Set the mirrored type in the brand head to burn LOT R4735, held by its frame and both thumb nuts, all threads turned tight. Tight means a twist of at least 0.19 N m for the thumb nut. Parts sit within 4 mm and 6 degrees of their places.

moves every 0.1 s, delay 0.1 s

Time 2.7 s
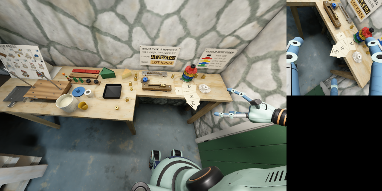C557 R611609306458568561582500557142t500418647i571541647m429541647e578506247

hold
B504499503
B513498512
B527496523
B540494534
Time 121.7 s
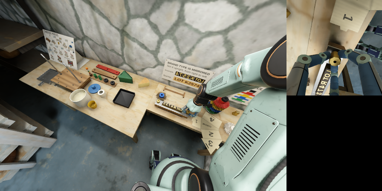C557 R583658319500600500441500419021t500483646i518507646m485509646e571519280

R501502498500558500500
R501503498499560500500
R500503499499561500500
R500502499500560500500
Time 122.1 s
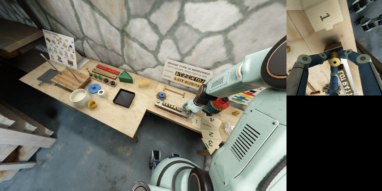C557 R584659318500600500400500493020t500483645i517508645m484509646e571519280

R500502499500560500500
R500502499500559500500
R500502500500559500500t501509496i487493494
R500502500500561500500
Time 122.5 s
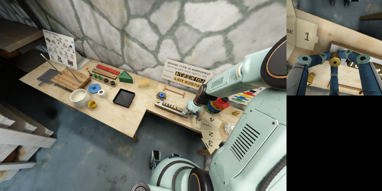C557 R584659318500600500432500573020t500483645i517508645m484509645e571519280

R500502500500560500500t501509496m509494496
R500502500500559500500t501509496
R500502501500561500500t501509496
R501502501500560500500t501509496
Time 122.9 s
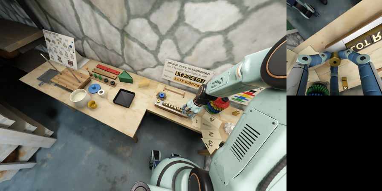C557 R584659318500600500515500599020t500483645i517508646m484509645e571519280

R501502501500559500500t501509496
R501502501500559500500t501509496i487494494
R501502500500560500500t501509496i486494494
R501502500500560499500
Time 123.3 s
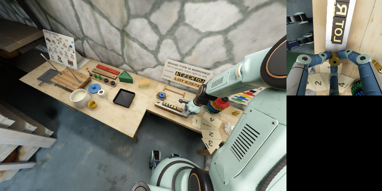C557 R584659318500600500586500550021t500482645i518507645m484508645e571519280

R501502500500560499500
R502502500500560500500
R502502500500561500500
R502502500500561500500t501507497i489496495m507497497
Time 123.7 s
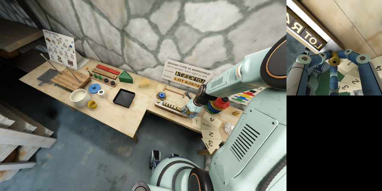C557 R584659318500600500593500464021t500482646i517507645m484507645e571519280

R501502500500560500500t500503499i497499499m503499499
R501502500500552500500t500499500i502501500m500501500
R501502500500510499500t500497500i503502500m498502500
R501502499500465499500i503502500m498502500
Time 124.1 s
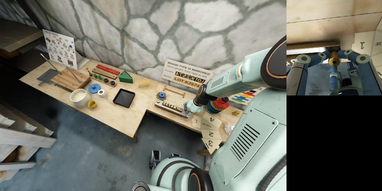C557 R584659318500600500543500410024t500480646i518508645m482508646e571519280

R501501499500445500500i502501500
R501500500499441500500
R500500500500440500500
R500500500500440500500
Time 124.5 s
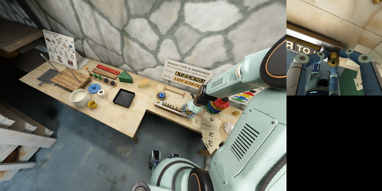C557 R584659318500600500595500468028t500478646i520509645m481510646e571519280

R500499500500440500500t500499500m499501500
R500500500500440500500i501501500
R500500500500441501500m499501500
R500500500499441500500i501502501
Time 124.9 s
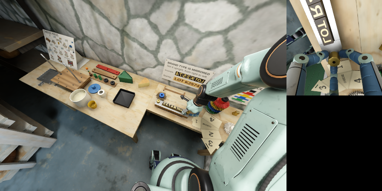C557 R584659318500600500584500554030t500477646i521509645m480510646e571519280

R500500500500440500500t500499501m499501501
R500500500500441500500i500502501m499501501
R500500500500440500500
R500500500500440500500m500501500
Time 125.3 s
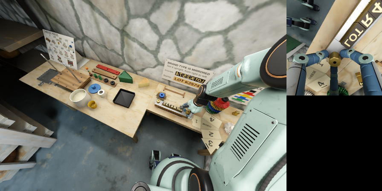C557 R584659318500600500510500599032t500476647i520512646m479511647e571519280

R500501500500440500500
R500501500500440500500i502500501
R500500500500441500500i501500500
R500500500500441500500
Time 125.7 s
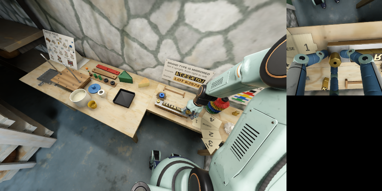C557 R584659318500600500428500570033t500476647i521512647m479512647e571519280

R500500500500441500500
R500500500500439500500
R500500500500440500500
R500500500500440500500t500506500i496498500m504497500
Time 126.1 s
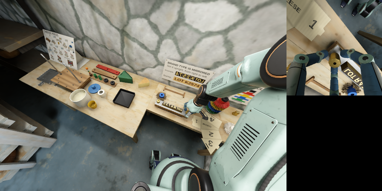C557 R584659318500600500401500488033t500476647i521512646m479512647e571519280

R500500500500440500500
R500500500500444500500t500506500i496498500m504498500
R500500500500464500500t500506500i496498500m500502500
R500500500500487500500t500501499i496498500
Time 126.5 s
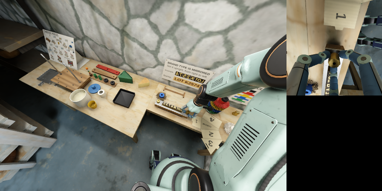C557 R584659318500600500441500419024t500481647i517510647m481510647e571519280

Ri496498500
Rt500505498i497498499m505498499
R499500500500505500500t500510497i494496496m510494496
R500500500500525500500t500511497i493496496
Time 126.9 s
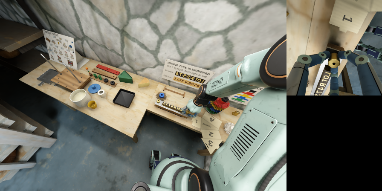C557 R584659318500600500445500417022t500482647i515509647m482511647e571519280

R500500500500547500500t500511496i491495495m509494495
R499499500500557500500t500511495i489495494m510492494
R499499500500560499500t500512495i487494494m511490494
R500500500500560499500t500513494i486493492m512489493
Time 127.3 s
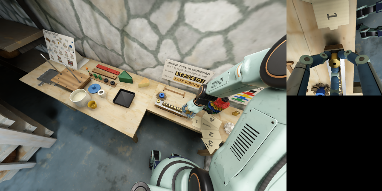C557 R584659318500600500404500471020t500483647i516508646m484511646e571519280

R500499500500559500500
R500499501500560500500t500512494
R500499501500561500500
R500499501500561500500
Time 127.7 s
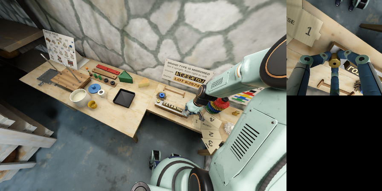C557 R584659318500600499417501556020t500484647i516508646m484511646e571519280

R501499501500560500500
R501499501500560500500
R502499501501559500500i485494492m511488493
R502499501501561500500
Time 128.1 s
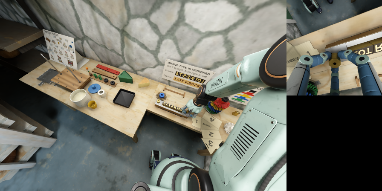C557 R584659318500600499493501600020t500484647i516508646m484511646e571519280

R502499501500560500500
R502499501500560500500m509488493
R502499500500559499500
R502499499500559499500
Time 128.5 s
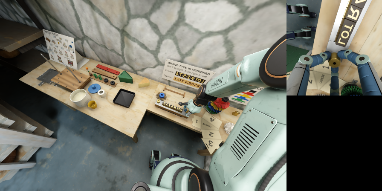C557 R584659318500600500574500568020t500483647i516507646m484510646e571519280

R502499499500560500500i484496493m509489494
R502499499500561500500
R502499499500560500500
R502499498500560500500
